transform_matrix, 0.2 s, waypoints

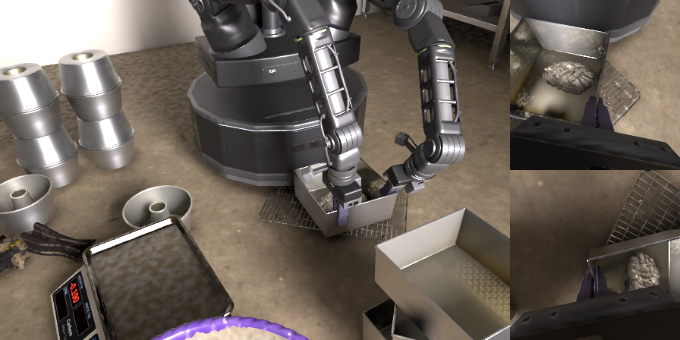R 506 -29 73, -7 8 -99, -100 0 7, 3. L 463 134 81, -56 -7 -83, -1 100 -8, 3. Camera 1202 -458 784, -79 24 -56, 33 94 -6
right matrix: -0.001 -0.997 -0.073 0.506 -0.996 -0.005 0.084 -0.029 -0.084 0.073 -0.994 0.073; gripper: 0.003
left matrix: -0.828 -0.005 -0.560 0.463 0.038 0.997 -0.065 0.134 0.559 -0.075 -0.826 0.081; gripper: 0.003

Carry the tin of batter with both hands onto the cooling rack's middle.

right matrix: -0.002 -0.997 -0.073 0.504 -0.996 -0.005 0.084 -0.031 -0.084 0.073 -0.994 0.072; gripper: 0.018
left matrix: -0.828 -0.005 -0.561 0.463 0.038 0.997 -0.065 0.134 0.560 -0.076 -0.825 0.082; gripper: 0.018
